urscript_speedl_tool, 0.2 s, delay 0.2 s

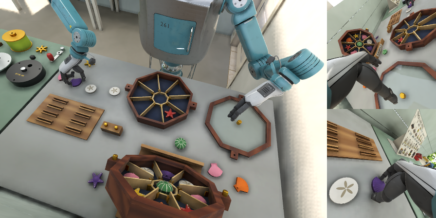R -378 614 536, 0 100 -1, -92 0 -39, 32, tips 14 14 125, 15 79 126, 6 43 74. L 336 496 330, 0 100 0, 87 0 50, 96, tips 15 12 123, 21 -106 124, 4 -106 125. Base. Camera 629, 6 84 54, 100 -7 0

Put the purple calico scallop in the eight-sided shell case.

speedl(in_tool([0.000, 0.000, 0.000, 0.00, 0.00, 0.00]), a=5) # right
rq_move(226) # right
set_thumb([-0.003, 0.018, 0.000]) # right
set_index([-0.001, -0.019, 0.001]) # right
set_middle([0.000, 0.000, 0.000]) # right
speedl(in_tool([0.000, 0.000, 0.000, 0.00, 0.00, 0.00]), a=5) # left
rq_move(0) # left
set_thumb([0.000, 0.000, 0.000]) # left
set_index([0.000, 0.000, 0.000]) # left
set_middle([0.000, 0.000, 0.000]) # left
set_base([0.000, 0.000, 0.00])
